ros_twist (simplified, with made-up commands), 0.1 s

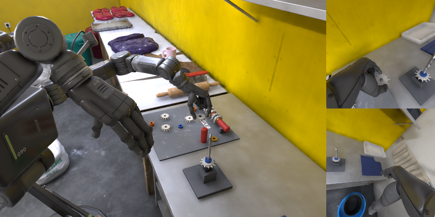R 551 -131 423, 0 0 -100, 100 0 0, 96, tips 15 -12 123, 21 106 124, 4 106 125, -13 107 122, -28 104 102. L 646 317 191, 18 -33 -93, -90 -44 -2, 22, tips 15 -22 125, 15 -73 125, 6 -45 63, -10 -42 57, -22 -41 51. Base. Camera 750 -445 731, -27 79 -55, 95 30 -4

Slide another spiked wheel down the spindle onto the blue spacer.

right_twist: {linear: {x: 0.003, y: 0.000, z: -0.001}, angular: {x: 0.00, y: 0.00, z: 0.00}}
right_gripper: {position: 0.096}
right_thumb: {thumb_x: 0.000, thumb_y: 0.000, thumb_z: 0.000}
right_index: {index_x: 0.000, index_y: 0.000, index_z: 0.000}
right_middle: {middle_x: 0.000, middle_y: 0.000, middle_z: 0.000}
right_ring: {ring_x: 0.000, ring_y: 0.000, ring_z: 0.000}
right_little: {little_x: 0.000, little_y: 0.000, little_z: 0.000}
left_twist: {linear: {x: 0.069, y: -0.157, z: 0.154}, angular: {x: -0.02, y: -0.02, z: -0.20}}
left_gripper: {position: 0.006}
left_thumb: {thumb_x: 0.000, thumb_y: 0.000, thumb_z: 0.000}
left_index: {index_x: 0.000, index_y: 0.000, index_z: 0.000}
left_middle: {middle_x: 0.000, middle_y: 0.000, middle_z: 0.000}
left_ring: {ring_x: 0.000, ring_y: 0.000, ring_z: 0.000}
left_little: {little_x: 0.000, little_y: 0.000, little_z: 0.000}
cmd_vel: {linear: {x: 0.000, y: 0.000}, angular: {z: 0.00}}
